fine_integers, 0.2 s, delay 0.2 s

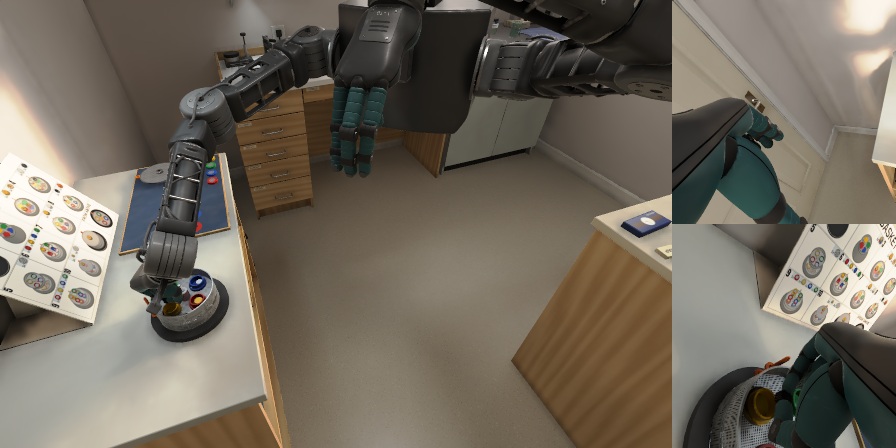R 641 -316 942, -19 -4 -98, 16 -99 1, 3, tips 17 33 106, 18 58 108, 7 44 68, -10 41 60. L 520 81 1338, 0 0 -100, -100 0 0, 96, tips 15 12 123, 21 -106 124, 4 -106 125, -13 -107 122. Base. Camera 872 220 1537, -66 -34 -67, -42 91 -4
64084,-31574,94246,30893,2503,-3067,264,1698,3336,10633,1821,5845,10815,660,4354,6843,-984,4133,6016,51977,8148,133828,-22211,22208,16,9600,1509,1198,12309,2107,-10567,12423,399,-10621,12529,-1252,-10689,12154,0,0,0

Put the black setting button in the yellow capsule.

64134,-31769,93443,30915,2504,-2933,52,1689,3531,10531,1822,5567,10695,651,4352,6894,-986,4135,6008,51948,8084,133850,-22216,22216,-4,9600,1509,1198,12309,2107,-10567,12423,399,-10621,12529,-1252,-10689,12154,4,-1,2
